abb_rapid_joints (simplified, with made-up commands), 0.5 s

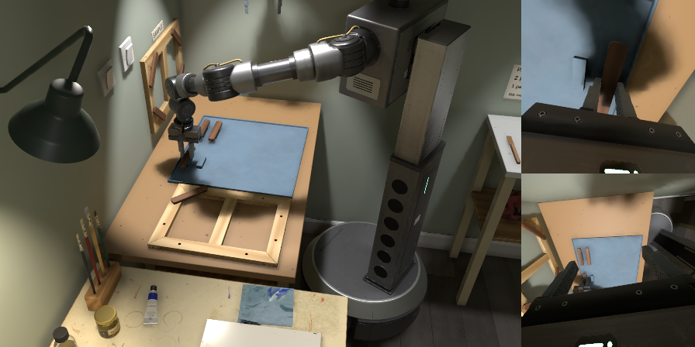R joints 132 -17 -133 60 -60 62 -140, 571 31 451, 0 0 -100, -79 -61 0, 110. L joints 75 46 -101 60 -66 2 43, 559 487 40, 0 0 -100, 89 46 0, 25. Torso joints 814. Base. Camera -615 1512 1163, 49 -61 -62, -78 -63 1
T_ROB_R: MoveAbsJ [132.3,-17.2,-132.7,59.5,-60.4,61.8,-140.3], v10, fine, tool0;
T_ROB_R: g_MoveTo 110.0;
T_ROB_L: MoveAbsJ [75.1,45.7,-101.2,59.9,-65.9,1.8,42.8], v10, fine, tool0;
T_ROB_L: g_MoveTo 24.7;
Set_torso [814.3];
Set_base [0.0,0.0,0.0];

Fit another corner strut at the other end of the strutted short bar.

T_ROB_R: MoveAbsJ [132.3,-17.3,-132.7,59.5,-60.4,61.9,-140.2], v10, fine, tool0;
T_ROB_L: MoveAbsJ [77.2,55.8,-98.3,68.2,-69.8,0.4,47.7], v150, fine, tool0;
T_ROB_L: g_MoveTo 0.0;
